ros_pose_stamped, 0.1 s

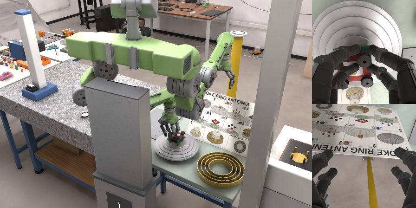R 590 -214 344, 0 0 -100, 0 100 0, 100, tips 18 -58 146, 18 58 147, -18 58 147, -18 -58 147. L 297 -33 124, 0 0 -100, 25 97 0, 11, tips 18 13 147, 18 -13 146, -18 -15 147, -18 13 146. Base. Camera -971 -641 1139, 76 41 -50, 47 -88 -2
right_pose: {position: {x: 0.5896, y: -0.2142, z: 0.3445}, orientation: {x: 0.000, y: -1.000, z: 0.000, w: 0.001}}
right_gripper: {position: 0.1000}
right_thumb: {thumb_x: 0.0184, thumb_y: -0.0581, thumb_z: 0.1464}
right_index: {index_x: 0.0184, index_y: 0.0579, index_z: 0.1469}
right_middle: {middle_x: -0.0184, middle_y: 0.0579, middle_z: 0.1469}
right_ring: {ring_x: -0.0184, ring_y: -0.0579, ring_z: 0.1469}
left_pose: {position: {x: 0.2973, y: -0.0328, z: 0.1237}, orientation: {x: -0.127, y: -0.992, z: 0.000, w: 0.001}}
left_gripper: {position: 0.0109}
left_thumb: {thumb_x: 0.0182, thumb_y: 0.0135, thumb_z: 0.1468}
left_index: {index_x: 0.0184, index_y: -0.0135, index_z: 0.1464}
left_middle: {middle_x: -0.0184, middle_y: -0.0154, middle_z: 0.1471}
left_ring: {ring_x: -0.0184, ring_y: 0.0133, ring_z: 0.1463}
base: {forward: 0.0000, left: 0.0000, turn_left: 0.000}

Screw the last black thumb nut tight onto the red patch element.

right_pose: {position: {x: 0.5884, y: -0.2140, z: 0.3450}, orientation: {x: 0.000, y: -1.000, z: 0.000, w: 0.001}}
right_gripper: {position: 0.1004}
right_thumb: {thumb_x: 0.0184, thumb_y: -0.0583, thumb_z: 0.1471}
right_index: {index_x: 0.0184, index_y: 0.0582, index_z: 0.1469}
right_middle: {middle_x: -0.0184, middle_y: 0.0582, middle_z: 0.1469}
right_ring: {ring_x: -0.0184, ring_y: -0.0575, ring_z: 0.1469}
left_pose: {position: {x: 0.2980, y: -0.0325, z: 0.1245}, orientation: {x: 0.143, y: -0.990, z: 0.000, w: 0.001}}
left_gripper: {position: 0.0111}
left_thumb: {thumb_x: 0.0181, thumb_y: 0.0136, thumb_z: 0.1468}
left_index: {index_x: 0.0184, index_y: -0.0128, index_z: 0.1469}
left_middle: {middle_x: -0.0184, middle_y: -0.0129, middle_z: 0.1465}
left_ring: {ring_x: -0.0184, ring_y: 0.0133, ring_z: 0.1459}
base: {forward: 0.0001, left: 0.0000, turn_left: 0.000}
